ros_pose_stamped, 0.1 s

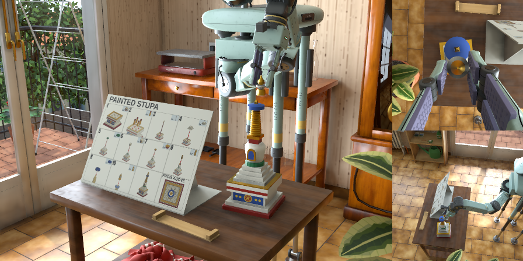R 742 421 356, 41 2 -91, 5 -100 0, 27. Base. Camera 1862 1056 606, -76 -58 -29, -61 79 -2
pose: {position: {x: 0.7417, y: 0.4207, z: 0.3561}, orientation: {x: -0.978, y: -0.027, z: -0.208, w: 0.006}}
gripper: {position: 0.0270}
base: {forward: 0.0000, left: 0.0000, turn_left: 0.000}

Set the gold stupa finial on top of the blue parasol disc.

pose: {position: {x: 0.7495, y: 0.4213, z: 0.3561}, orientation: {x: -0.978, y: -0.027, z: -0.208, w: 0.006}}
gripper: {position: 0.0000}
base: {forward: 0.0000, left: -0.0001, turn_left: 0.000}
